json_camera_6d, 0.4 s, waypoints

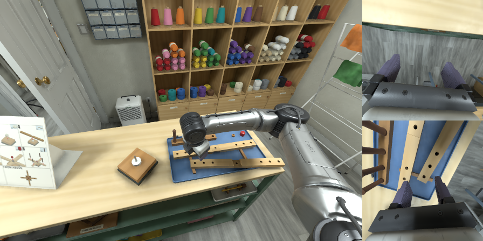R 68 125 589, 18 60 78, 62 54 -57, 53. L -504 261 255, -3 52 85, 99 -9 9, 94. Base. Camera 1471, 0 -74 -67
{"right": {"position": [0.068, 0.125, 0.589], "rotation": [0.759, -0.589, 0.276, 0.624, 0.539, -0.565], "gripper": 0.053}, "left": {"position": [-0.504, 0.261, 0.255], "rotation": [-0.125, -0.849, 0.513, 0.992, -0.093, 0.087], "gripper": 0.094}, "base": [0.000, 0.000, 0.000]}

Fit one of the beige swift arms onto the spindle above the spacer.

{"right": {"position": [0.159, 0.146, 0.607], "rotation": [0.955, -0.293, -0.036, 0.175, 0.661, -0.729], "gripper": 0.053}, "left": {"position": [-0.504, 0.261, 0.255], "rotation": [-0.125, -0.849, 0.514, 0.992, -0.093, 0.087], "gripper": 0.094}, "base": [0.000, 0.000, 0.000]}
